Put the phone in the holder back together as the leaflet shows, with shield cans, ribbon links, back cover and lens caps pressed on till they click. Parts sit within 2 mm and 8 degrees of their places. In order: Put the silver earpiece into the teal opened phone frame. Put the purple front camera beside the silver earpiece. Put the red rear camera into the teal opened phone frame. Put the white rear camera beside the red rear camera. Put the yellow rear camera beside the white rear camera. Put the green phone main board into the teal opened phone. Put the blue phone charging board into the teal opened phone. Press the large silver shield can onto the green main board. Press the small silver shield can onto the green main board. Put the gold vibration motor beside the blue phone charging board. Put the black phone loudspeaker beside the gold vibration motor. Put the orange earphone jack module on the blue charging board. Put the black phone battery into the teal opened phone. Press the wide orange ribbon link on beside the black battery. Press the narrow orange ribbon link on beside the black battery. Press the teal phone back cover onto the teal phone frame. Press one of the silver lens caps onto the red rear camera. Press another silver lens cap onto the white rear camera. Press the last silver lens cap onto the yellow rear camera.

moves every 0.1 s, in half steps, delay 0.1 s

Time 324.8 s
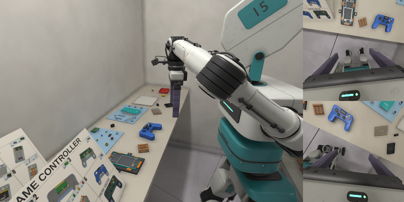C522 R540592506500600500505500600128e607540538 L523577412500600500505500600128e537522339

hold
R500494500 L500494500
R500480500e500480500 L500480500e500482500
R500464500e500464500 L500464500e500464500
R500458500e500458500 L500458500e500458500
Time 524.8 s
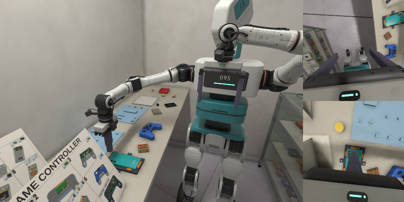C522 R446635419499600500533500594000e473570490 L565567403500600500409500542128e638512388

R514498610501502498500
R513500612
R513500612501502498500
R513502612
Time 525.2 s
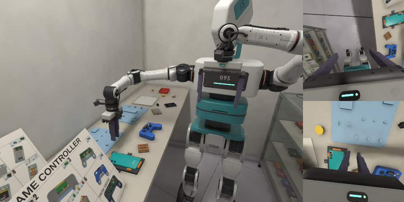C522 R448634443499600500534500594027e472564515 L565567403500600500409500542128e638512388

R512502609501502498500
R512500609
R514500610501502498500
R514500610e554444574
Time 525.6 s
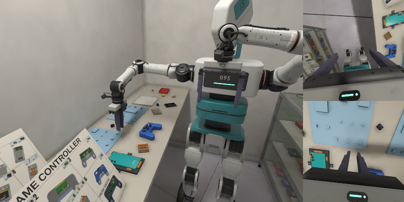C522 R451634468499600500535500594027e480551536 L565567403500600500409500542128e638512388

R512500609
R512500609501502498500
R512500609
R512500609500502500500e565466548
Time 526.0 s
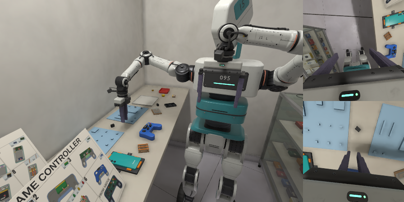C522 R454634493500600500536500593027e493539551 L565567403500600500409500542128e638512388

R512500609500502500500e565474544
R512500609501502498500e563478539
R512500609e560484532
R512500606e557488529
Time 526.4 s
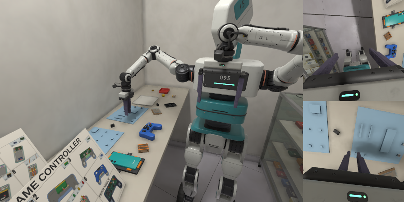C522 R457634517500600499538501593027e508532561 L565567403500600500409500542128e638512388

R512500602500502500500e551492523
R510500588e544498520
R508500569502502501500e531502513
R505500547e519500507
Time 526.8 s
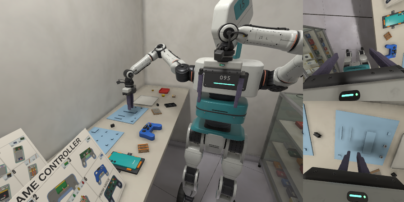C522 R459634539500600499539501592027e520531567 L565567403500600500409500542128e638512388

R502500528e509502504
R501500512
hold
hold
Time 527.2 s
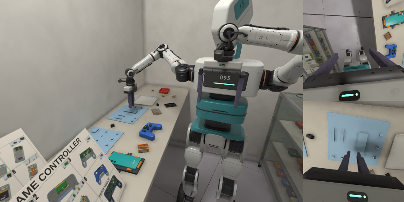C522 R460634546499600500539501592027e523531569 L565567403500600500409500542128e638512388

R500500500
hold
B491500500
B476500500
B461500499
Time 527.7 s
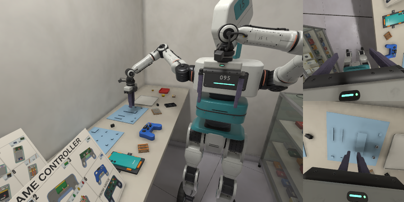C522 R461634548500600500539500592027e523531570 L566568404500600501409500542128e638512389

B452500499
B450500499
B455500499
B467500499
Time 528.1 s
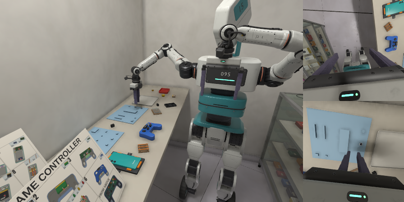C522 R470634568499600500539500592027e532531588 L575567424500600500410500543128e646512407

B483500500
R497500496501500498500
R498500495
hold
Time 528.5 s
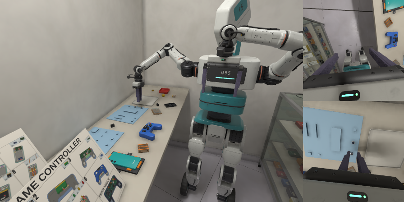C522 R473634574500600500539500592027e536531596 L578567430500600500410500543128e650512415

hold
hold
hold
R501502498
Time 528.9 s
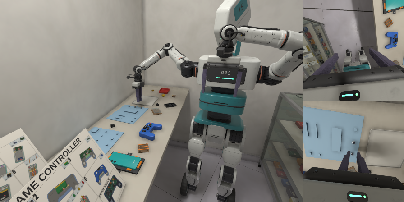C522 R473634574500600500540500592027e536531596 L578567430500600500410500543128e650512415

R506510496
R512520495
R517534488
R521544486
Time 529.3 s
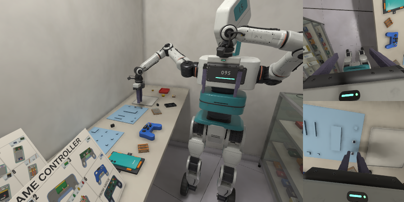C522 R475637573500600500540500592027e535531596 L578567430500600500410500543128e650512415

R514544489
R508538493
R504528497
R500520500
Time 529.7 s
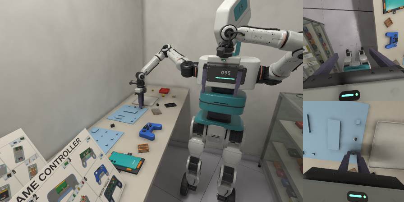C522 R478646571500600500540500592027e533533596 L578567430500600500410500543128e650512415

R500510500500498500500
R500502500
hold
R500500500500500500485
hold
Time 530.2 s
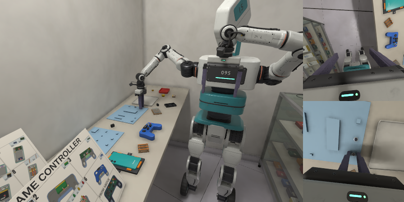C522 R478648571500600500539500592027e532534595 L578567430500600500410500543128e650512415

hold
hold
hold
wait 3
R500486500
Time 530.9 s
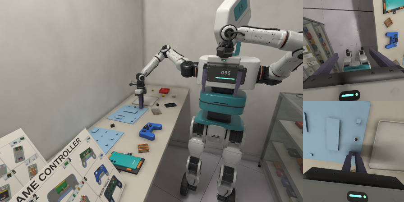C522 R478648571500600500539500592015e532534595 L578567430500600500410500543128e650512415

R501470498
R500448487e521480502
R499434466e518480500
R499448435
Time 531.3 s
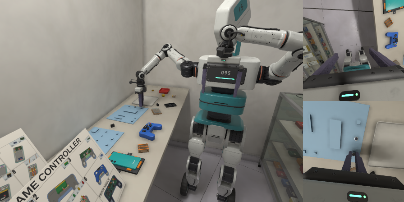C522 R478641570500600500539500592015e534531596 L578567430500600500410500543128e650512415

R497472407500498500500
R497492391
R498500387
R498500387498498499500e433520469
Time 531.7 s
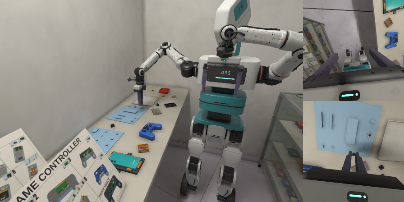C522 R477634551500600500538500593015e528529592 L578567430500600500410500543128e650512415

R496500388e432530466
R497500386500498500500e428534460
R498500387500496500500
R496500388
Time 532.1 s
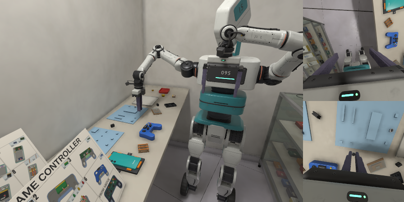C522 R477634526500600501537499593015e512534583 L578567430500600500410500543128e650512415

R497500389
R497500389497498501500
R496502388
R497500391500498500500
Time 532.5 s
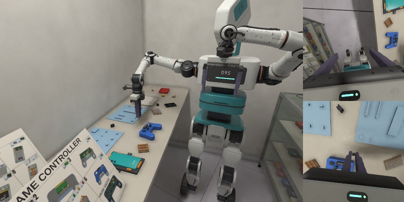C522 R476634501500600500535500594015e497545570 L578567430500600500410500543128e650512415

R497500395500498500500
R498500410499498502500
R498500428499498502500
R497500452
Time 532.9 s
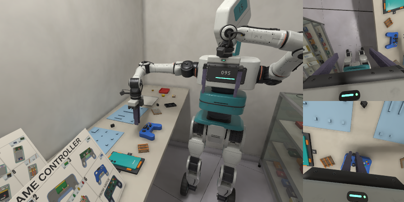C522 R476634478500600501534499594015e487560552 L578567430500600500410500543128e650512415

R498500472
R500500487
hold
hold
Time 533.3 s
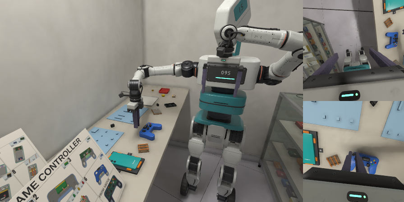C522 R476634470500600500533500594015e486565545 L578567430500600500410500543128e650512415

B501500500
B508500500
B519500500
B532500500
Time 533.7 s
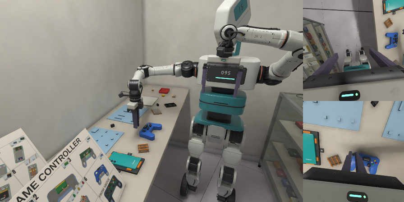C522 R475634469500600500533500594015e485564544 L577567429500600500410500543128e650512414

B544500501
B553500501
B558500501
B560500501
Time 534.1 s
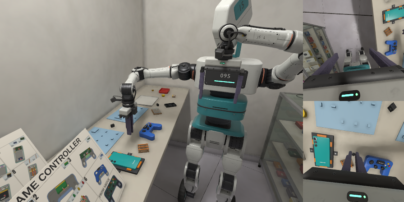C522 R466634449500600500533500594015e477564527 L568567409500600500409500542128e642512397

B560500501
B556500500
B549500500
B540500501
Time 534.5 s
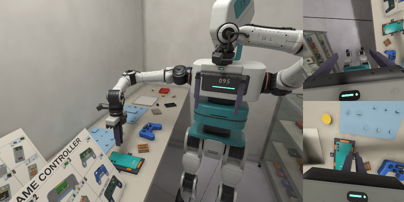C522 R455634425500600500533500594015e466564502 L557567385500600500409500542128e631512373

B528500501
B515500500
hold
hold
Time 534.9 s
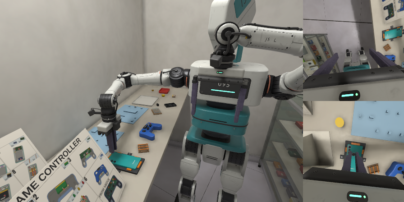C522 R450634415500600500533500594015e460564490 L553567375500600500409500542128e625512361

hold
R500500500
hold
hold
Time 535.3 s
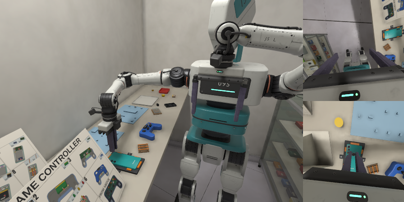C522 R451634416500600500533500594015e461564490 L553567376500600500409500542128e626512361

hold
R497508492
R493518483
R492528476
R493534474
